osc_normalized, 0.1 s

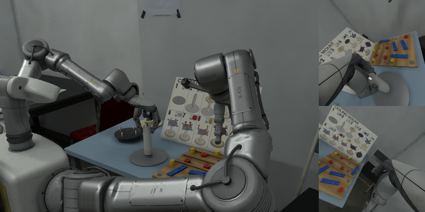R 501 -375 237, 0 0 -100, 100 0 0, 104, tips 9 -10 133, 25 112 135, 7 113 135, -11 113 131. L 562 31 126, 1 1 -100, -74 68 0, 25, tips 15 -27 134, 26 -70 136, 7 -68 135, -11 -46 60. Base. Camera -252 -830 611, 68 66 -31, 68 -73 -5

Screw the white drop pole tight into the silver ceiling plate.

[-0.002, -0.003, 0.000, 0.000, 0.000, 0.000, -1.00, 0.000, 0.000, 0.000, 0.000, 0.000, 0.000, 0.000, 0.000, 0.000, 0.000, 0.000, 0.000, 0.002, -0.002, 0.001, -0.003, -0.003, -0.233, 0.79, 0.000, 0.000, 0.000, 0.000, 0.000, 0.000, 0.000, 0.000, 0.000, 0.000, 0.000, 0.000, 0.000, 0.000, 0.000]
